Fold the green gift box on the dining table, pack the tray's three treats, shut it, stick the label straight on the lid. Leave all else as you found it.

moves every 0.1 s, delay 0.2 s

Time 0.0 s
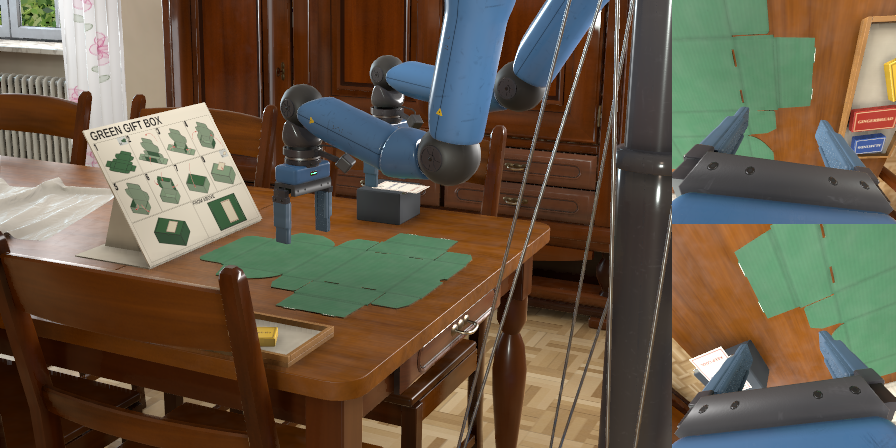C515 R527632809500600500435500424094e587573757 L484634707500600500435500424094e542586653

hold
B497497505
B490490517
B484482529
B481479533
L504497500 B484483527
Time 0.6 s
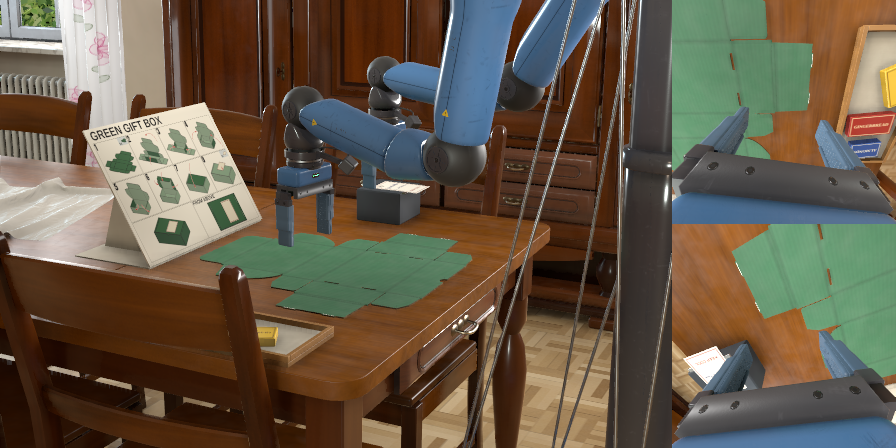C515 R524633806501600500439500421094e588573756 L487634702501600500439500421094e549586651

B492491514
hold
hold
hold
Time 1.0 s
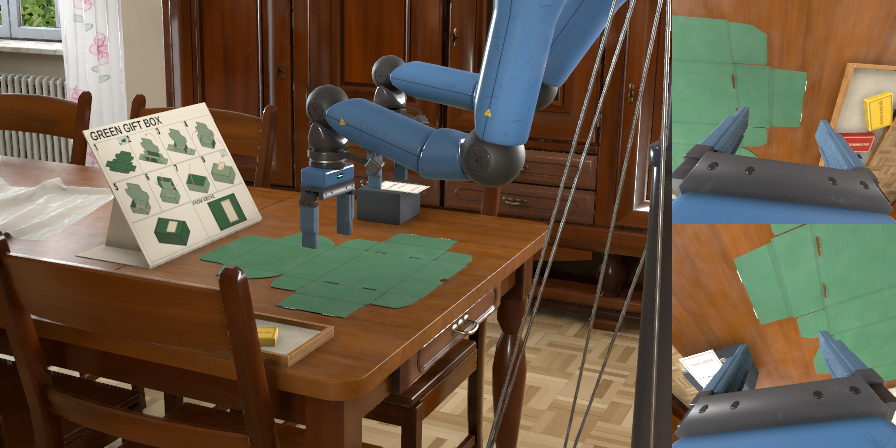C515 R527632803499600500443500418094e591573756 L495633697499600500443500418094e557586649

hold
hold
hold
hold
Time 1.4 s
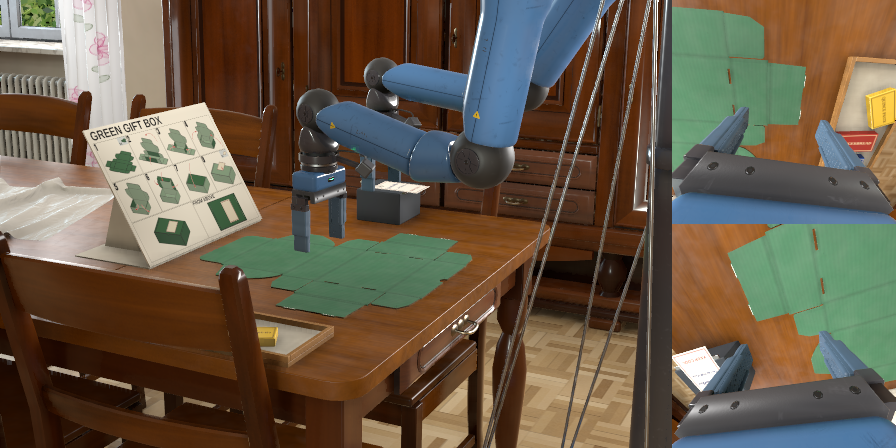C515 R524633802500600500443500418094e590573756 L492634697500600500443500418094e556586649

hold
hold
R494501501500498500460 L485501511500498500460
R492501502500496500460 L472500523500496500460
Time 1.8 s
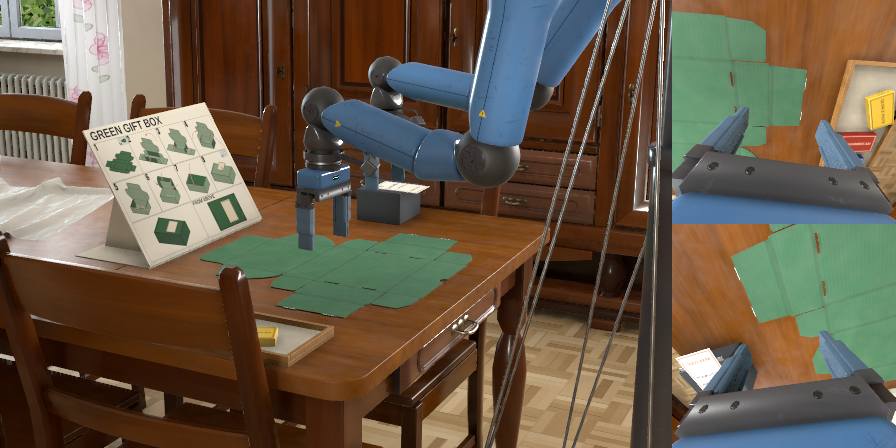C515 R525633803500600500443500418094e590573756 L493634697500600500443500418094e556586649

R490502503500494500460 L466500529500494500460
R489504503500494500500 L464501531500494500500
R489503503500495500460 L465501529500495500460
R490502502500495500460 L470500524500495500460
